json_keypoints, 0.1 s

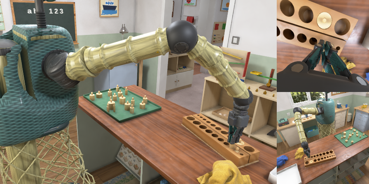R 712 -706 108, -1 0 -100, -21 -98 0, 5. Base. Camera -284 -1191 727, 57 74 -36, 80 -60 3
{"arm": {"points": [713.5, -705.9, 228.2, 715.0, -693.5, 108.2, 709.7, -718.0, 108.2]}, "base": [0.0, 0.0, 0.000]}

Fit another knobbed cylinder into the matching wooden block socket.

{"arm": {"points": [713.3, -704.8, 223.5, 714.1, -694.9, 103.5, 709.9, -714.6, 103.5]}}
